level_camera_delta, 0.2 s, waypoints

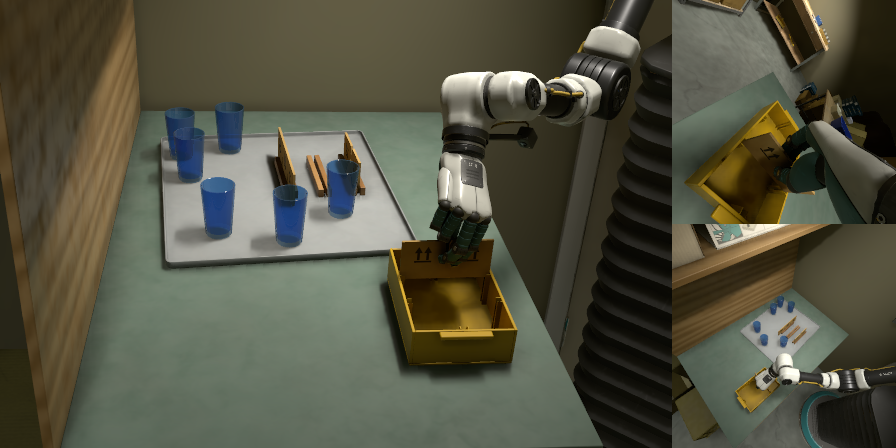R 190 666 1093, -30 95 -7, 21 -1 -98, 0, tips 15 39 124, 24 54 125, 6 52 125, -10 43 56, -22 42 51. Base. Camera 756, 2 50 87, 100 -4 0

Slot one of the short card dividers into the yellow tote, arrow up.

R500514500t503511497i499496499m499494497r500500500l501499501 B500500500
